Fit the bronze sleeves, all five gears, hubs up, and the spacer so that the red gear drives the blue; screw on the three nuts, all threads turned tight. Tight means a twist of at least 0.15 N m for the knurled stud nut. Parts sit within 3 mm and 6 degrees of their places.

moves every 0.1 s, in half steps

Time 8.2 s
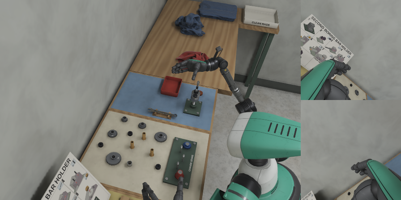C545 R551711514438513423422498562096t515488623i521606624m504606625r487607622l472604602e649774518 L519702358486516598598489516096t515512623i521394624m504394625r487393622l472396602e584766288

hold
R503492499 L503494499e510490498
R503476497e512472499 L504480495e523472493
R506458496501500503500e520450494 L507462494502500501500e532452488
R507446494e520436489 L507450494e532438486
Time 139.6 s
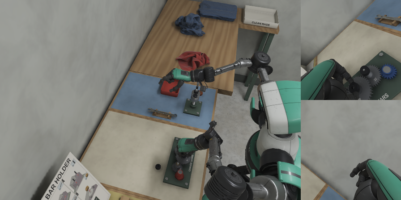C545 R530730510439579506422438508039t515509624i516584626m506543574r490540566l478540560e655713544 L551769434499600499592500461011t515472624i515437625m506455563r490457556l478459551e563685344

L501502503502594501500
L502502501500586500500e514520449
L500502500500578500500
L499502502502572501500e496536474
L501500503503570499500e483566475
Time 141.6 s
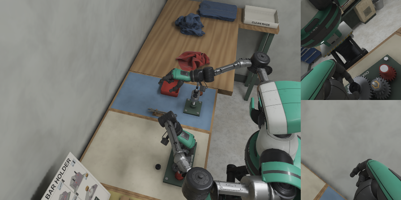C545 R530730510439579507422438508039t515509624i516584626m506543574r490540566l478540560e655713544 L552769434501600501405501531011t516472624i515438625m506455563r490457556l478459551e550717366

L500500500497496501500t500487497i502511497
L496498500497486503500t500496499i501504499
L496498500499452502500t500501500i500499500e501490468
L496498498499416502500t501502500
L499498497500396500500t501503500i500500499
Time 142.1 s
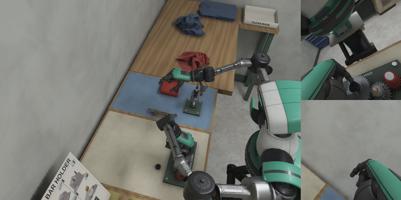C545 R530730510439579506422438508039t515509624i516584626m506543574r490540566l478540560e655713544 L552769434500600499400499498013t516473624i515434625m506455563r490457556l478459551e550715359

L499500497503390499500t500503500i500500499e517494403
L498500499502386501500t500502500
L500498500500386500500t499500500
L502498501503388499500t500499500e536472420
L503498499503392499500
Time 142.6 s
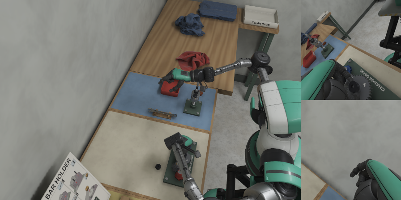C545 R530730510439579506422438508039t515509624i516584626m506543574r490540566l478540560e655713544 L552769434499600499450499413016t516475624i515433625m506455563r490457556l478459551e557712334

L503496499503404499500e537450455
L503496499503418499500i500502500
L503498499502426501500
L504500500500426500500
L503500499498426499500i500502500e499490508
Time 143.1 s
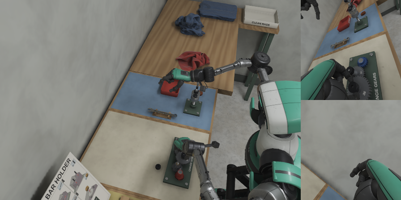C545 R530730510439579506422438508039t515509624i516584626m506543574r490540566l478540560e655713544 L552769433500600500526500403015t516474624i515433625m506455563r490457556l478459551e564699328

L500500500500424500500e487512514
L498500499500414500500i500503500
L500500500500404500500
L499498502500396500500i500504499e473472591
L502500501500390500500
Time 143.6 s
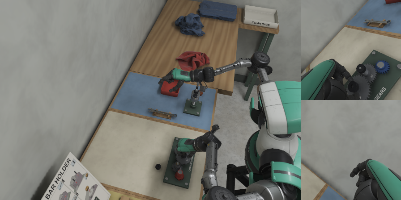C545 R530730510439579507422438508039t515509624i516584626m506543574r490540566l478540560e655713544 L552769434501600500584499445016t516474624i515432626m506455563r490457556l478459551e558698341

L503500499499386502500i500504499e477478615
L503500499500386500500
L500500500498388499500e492500606
L501500498498388499500i500504499e509478598
L503498499498388499500e517474589
